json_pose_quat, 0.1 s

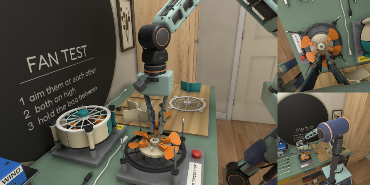R 463 256 125, 0 0 -100, 100 2 0, 13. Base. Camera 321 748 442, 35 -87 -36, -94 -35 -6
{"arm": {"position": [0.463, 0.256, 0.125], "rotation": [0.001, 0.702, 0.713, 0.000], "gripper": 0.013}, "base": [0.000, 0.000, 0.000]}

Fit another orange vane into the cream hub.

{"arm": {"position": [0.461, 0.255, 0.118], "rotation": [-0.004, 0.701, 0.713, 0.003], "gripper": 0.000}}
